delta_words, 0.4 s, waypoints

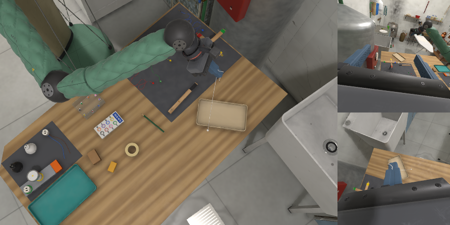R 151 863 405, 63 74 -22, -33 0 -94, 0. L -49 723 1111, 58 11 -81, -81 3 -58, 110. Camera 1305, -1 95 30, 100 1 0

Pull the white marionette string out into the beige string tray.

R right 0 tipaway 0 L right 0 tipaway 0
